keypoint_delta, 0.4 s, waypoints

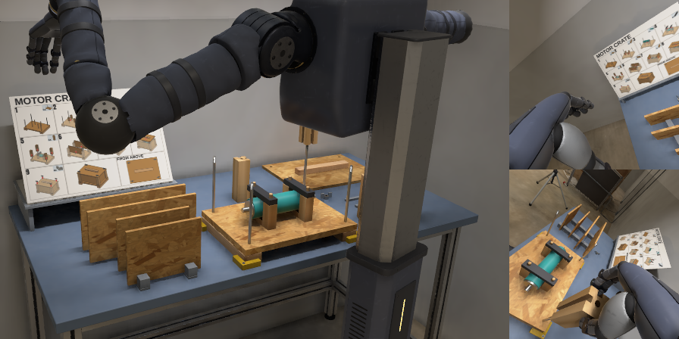R 179 394 1644, -1 100 2, -87 1 -50, 34, tips 15 19 125, 24 68 125, 6 68 126, -10 43 56, -22 42 51. L -385 243 1180, 0 100 0, 69 0 -72, 96, tips 15 12 123, 21 -106 124, 4 -106 125, -13 -107 122, -28 -104 102. Base. Camera 737, 2 35 94, 100 -4 0

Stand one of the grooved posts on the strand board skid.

R499510498487499494513499509t501523495i498490497m499488496r500500500l500500500 L500500499 B500500500
